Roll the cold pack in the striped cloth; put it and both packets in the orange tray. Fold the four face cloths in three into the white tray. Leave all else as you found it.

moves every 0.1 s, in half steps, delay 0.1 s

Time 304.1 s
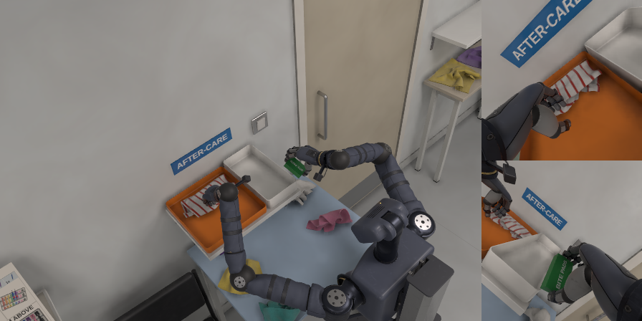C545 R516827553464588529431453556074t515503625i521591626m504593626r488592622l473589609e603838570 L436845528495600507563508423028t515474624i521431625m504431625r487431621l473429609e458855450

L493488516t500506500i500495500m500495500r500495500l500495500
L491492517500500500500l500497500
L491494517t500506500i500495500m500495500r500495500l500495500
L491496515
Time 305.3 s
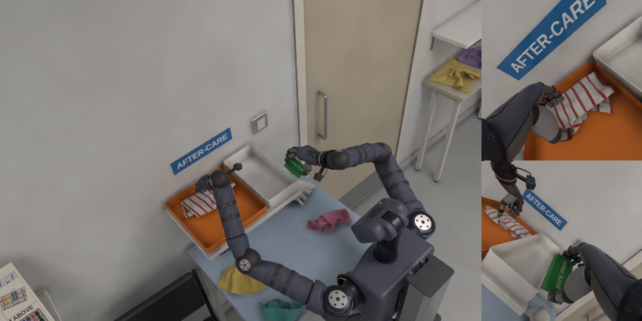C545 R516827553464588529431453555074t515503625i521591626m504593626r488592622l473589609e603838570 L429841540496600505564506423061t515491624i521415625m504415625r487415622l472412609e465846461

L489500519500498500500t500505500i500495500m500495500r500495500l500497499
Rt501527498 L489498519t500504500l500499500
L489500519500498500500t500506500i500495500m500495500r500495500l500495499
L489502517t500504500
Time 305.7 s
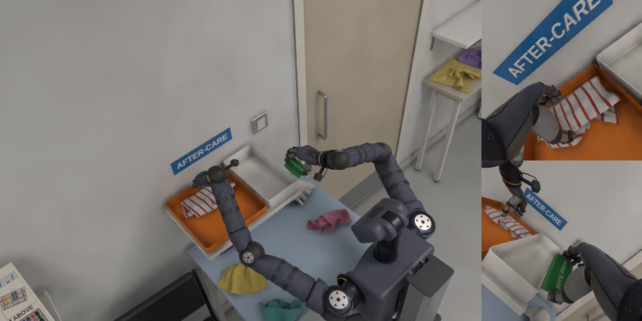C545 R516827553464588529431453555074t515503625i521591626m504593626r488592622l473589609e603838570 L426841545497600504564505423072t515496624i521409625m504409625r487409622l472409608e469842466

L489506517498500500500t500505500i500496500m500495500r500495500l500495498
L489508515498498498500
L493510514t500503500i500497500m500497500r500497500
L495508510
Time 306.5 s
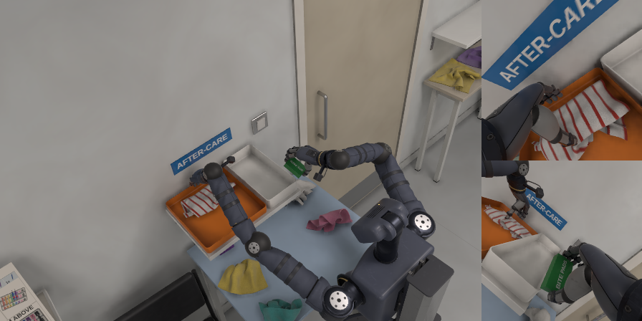C545 R516827553464588529431453555074t515503625i521591626m504593626r488592622l473589609e603838570 L423844550498600503565504424086t515504624i521403625m504403625r487402622l472402606e474838471

hold
L500504500t500496500i500502500m500501500r500501500l500501500
L498510500498498500500t500491501i499504501m500502500r500503500l500502501
L498516500498496498500t500497500i500502500m500501500
L500522500t500492500i500505500m500504500
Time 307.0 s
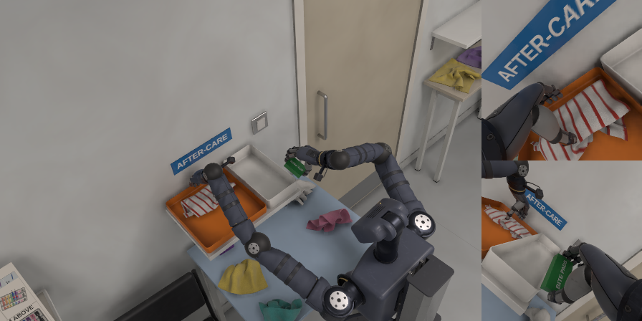C545 R516827553464588529431453555074t515503625i521591626m504593626r488592622l473589609e603838570 L423845550498600502566503425080t515500625i521405626m504404625r487404622l472404606e474839471

L500524500500498500500t500503499i500500499m500502500
L498524498t500504500i500499500
L500522498t500505500
L500520500
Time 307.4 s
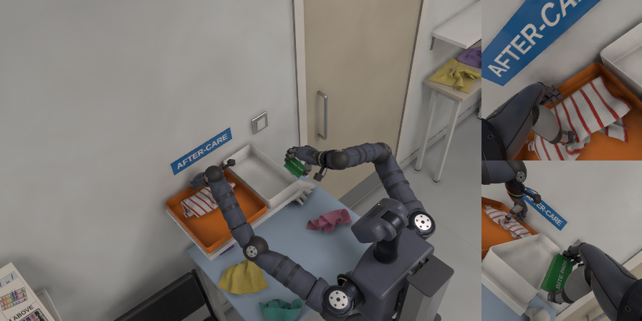C545 R516827553464588529431453555074t515503625i521591626m504593626r488592622l473589609e603838570 L423850550498600502567503426077t515499624i521406625m504406625r487405622l472404607e471843470

L500516500
L500510500
hold
L500506500
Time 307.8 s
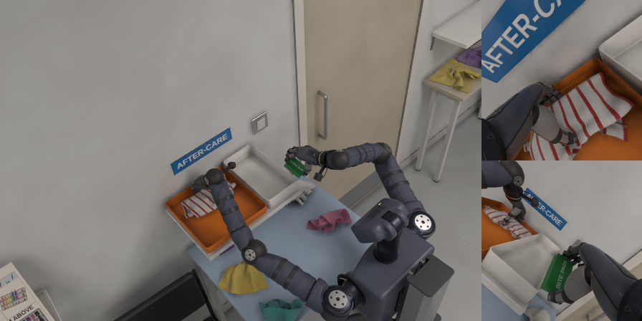C545 R516827553464588529431453555074t515503625i521591626m504593626r488592622l473589609e603838570 L423852550498600502567503426080t515501624i521406626m504406625r487405622l472404607e470846469

hold
hold
Lt500498500i500502500m500503500r500502500l500502501
Lt500490500i500510500m500511500r500511500l500510502
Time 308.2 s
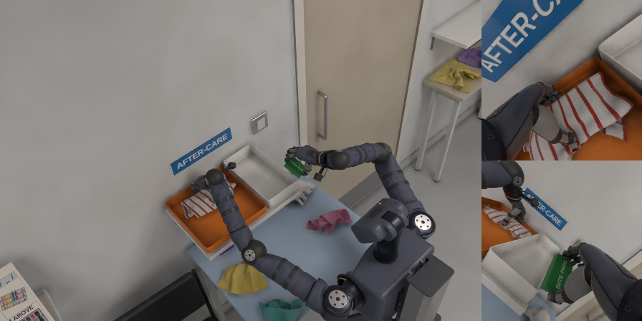C545 R516827553464588529431453555074t515503625i521591626m504593626r488592622l473589609e603838570 L423853549498600502567502426079t515501624i521406626m504406625r487405622l472404607e470847469

Lt500489500i500511500m500512500r500512500l500511502
Lt500489500i500511500m500512500r500512500l500511501
Lt500499500i500511500m501500500r500511500
Lt500487501i500505500m501503500r501501500l500499500
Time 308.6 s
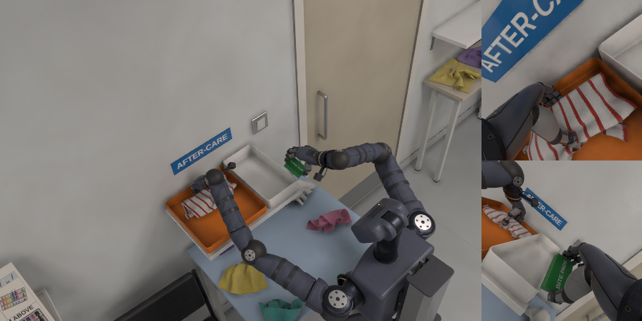C545 R516827553464588529431453555074t515503625i521591626m504593626r488592622l473589609e603838570 L423853550498600502567503426070t516500624i521414626m503414626r487415622l472418609e470847469

Lt501470499i500511500m501506499r501503499l500498500
Lt502456494i499518498m500510498r501505499
Lt502457493i499520498r500505499
Lr500505500
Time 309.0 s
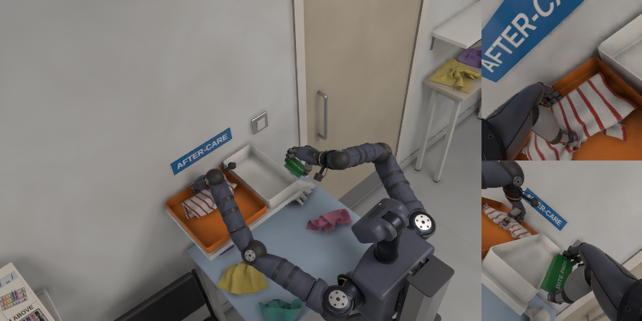C545 R516827552463588529431453555074t515503625i521591626m504593626r488592622l473589609e603838570 L423853549498600502567503426068t516498624i521414626m504414625r487414622l472417609e470847469

Lt502458493m500511498
Li500521498m500512498l500501500
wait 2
L498498502
L498492502
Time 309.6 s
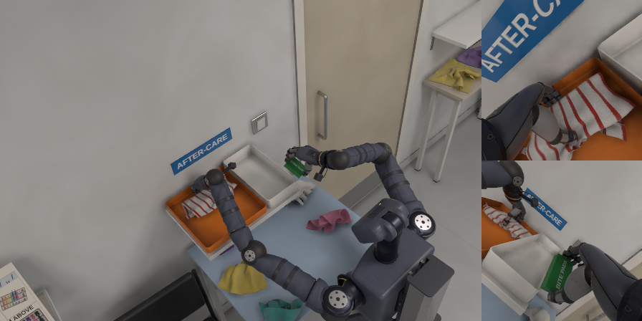C545 R516827552464588529431453555074t515503625i521591626m504593626r488592622l473589609e603838570 L423853549498600502567503426068t516497624i521414625m504414625r487414622l472418609e469847469

L498478500502500502500
L498460498504502504500
Rt502527498 L498450496506502504500t501458493
L500450494506502504500
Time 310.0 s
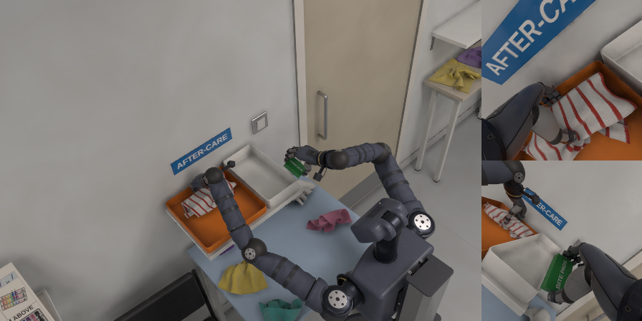C545 R516827553464588529431453556074t515503625i521591626m504593626r488592622l473589609e603838570 L422849550497600503566504425068t517497624i521413625m504414625r487414622l472418609e471844470

L498450494506502504500
L494452496506504504500
L494454494506504506500
L496456494508504506500
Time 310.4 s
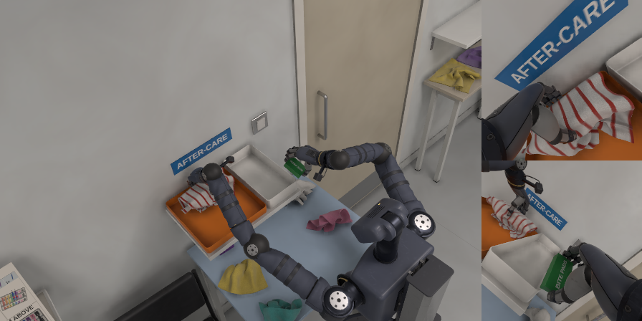C545 R516827553464588529431453555074t516503625i521592626m504592626r488592622l473589609e603838570 L421839549494600507565509424068t517497624i521413625m504414625r487414622l472418609e473837470

L496464494508502506500
L496476496
L498488498502502502500
hold
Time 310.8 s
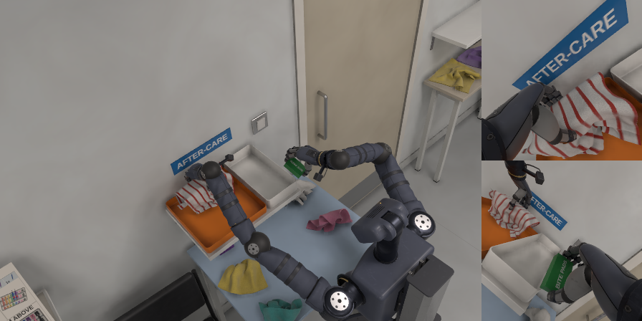C545 R516827553464588529431453555074t516503625i521592626m504592626r488592622l473589609e603838570 L420831548490599512563515424068t517497624i521413625m504414625r487414622l472418609e474834469

L502498498500500500500
Rt500527498i499482500
hold
hold
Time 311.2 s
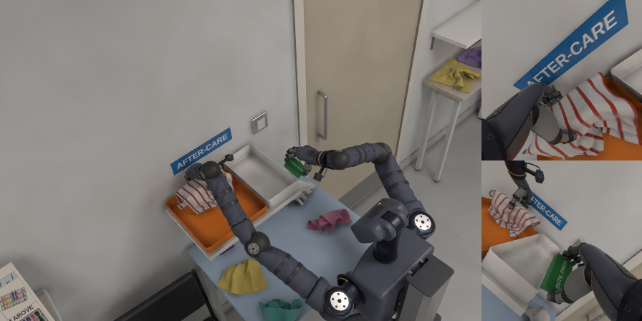C545 R516827553464588529431453555074t516503625i521591626m504592626r488592622l473589609e603838570 L420831548490599512562516423068t517497624i521413625m504414625r487414622l472418609e474834469

hold
hold
hold
L504498494
L509498489498500498500
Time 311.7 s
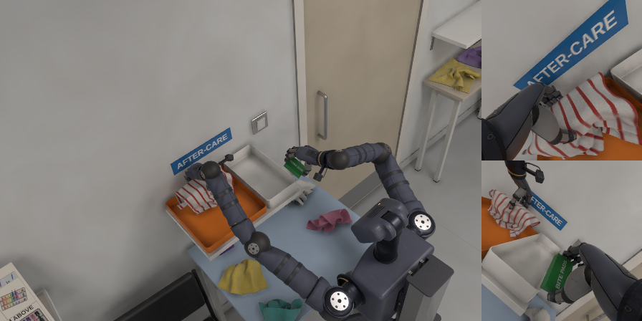C545 R516827553464588529431453555074t516503625i521591626m504592626r488592622l473589609e603838570 L420831548490599512562516423068t517497624i521413625m504414625r487414622l472418609e474834469

Rt499527498 L515502479496500498500
L520504473496500498500e474520474
L522508469496500496500e474524470
L522508467496500496500e476524472
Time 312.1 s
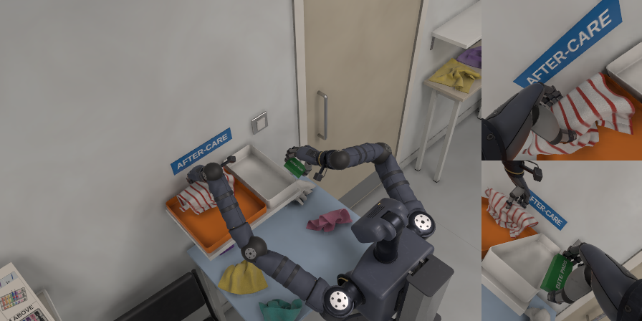C545 R516827553464588529431453555074t515503625i521591626m504593626r488592622l473589609e603838570 L423832544491599510563513423068t517497624i521413625m504414625r487414622l472418609e470837465

L524514469496500496500e476524472
L524516471496500498500e478524473
L522520471496500498500e481530479
L520520471496502496500e483528479
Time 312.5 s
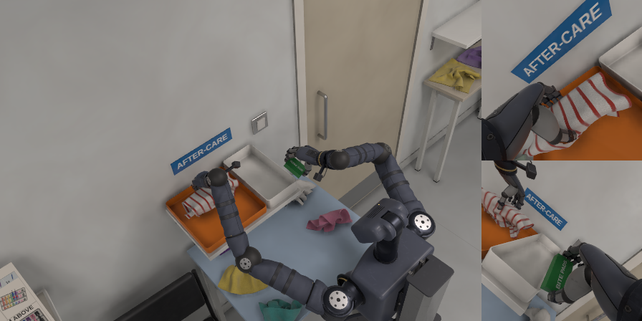C545 R516827553464588529431453555074t515503625i521591626m504593626r488592622l473589609e603838570 L428835537494599508563510423068t517497624i521413625m504414625r487414622l472418609e464843459

L520524473496500496500
L518526475496500496500
L517528479496500498500
L515528481496500498500
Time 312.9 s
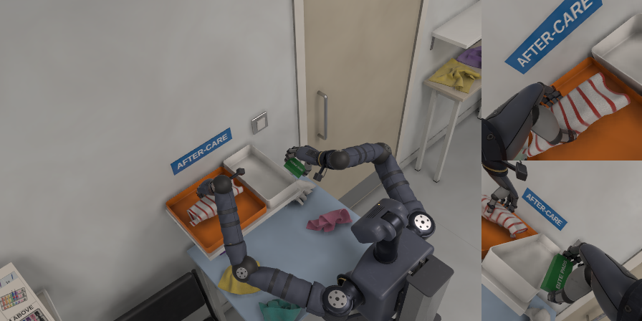C545 R516827553464588529431453555074t515503625i521591626m504593626r488592622l473589609e603838570 L432841532496600505563507423068t517497624i521413625m504414625r487414622l472418609e461850454

L515530483496500496500
L513530483496500496500
L511528487
L506522492
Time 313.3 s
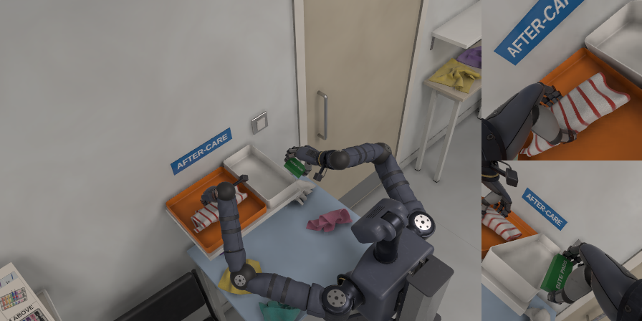C545 R516827553464588529431453555074t515503625i521591626m504593626r487592622l473589609e603838570 L436848528498600503563503423068t517497624i521413625m504414625r487414622l472418609e458856450

L504514498
L502510498
L500504498498500500500
hold
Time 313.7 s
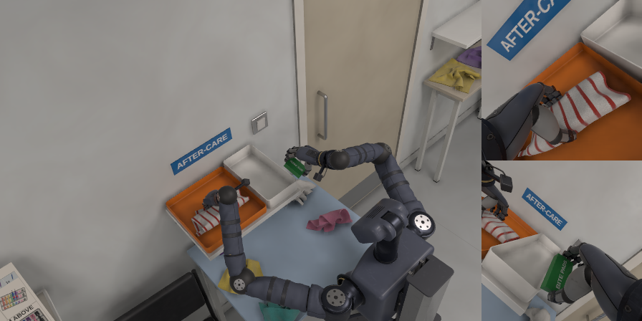C545 R516827553464588529431453555074t515503625i521591626m504593626r488592622l473589609e603838570 L436852527498600503563503423068t517497624i521413625m504414625r487414622l472418609e458859448

hold
hold
hold
L500504500t501460494i500521498r501505500
Lt500472498i500512500m500506499r501500500l500496500
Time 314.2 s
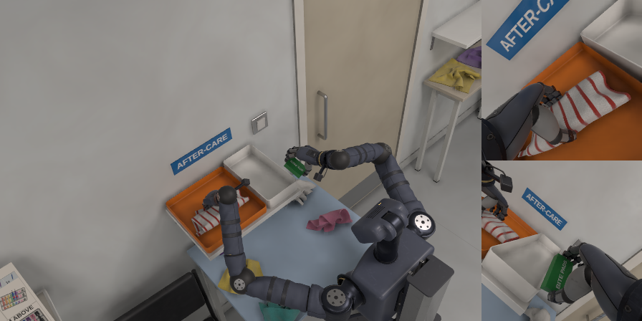C545 R516827553464588529431453555074t515503625i521591626m504593626r488592622l473589609e603838570 L436852527498600502563503423068t517497624i521413625m504414625r487414622l472418609e458858448

Lt498493501i500499501m500496500r500494500l500491499
Lt498504500i500493500m500492500r500491500l501490498
Lt499506500i500493500m500492500r500492500
Lt499507499r500496500l500497499
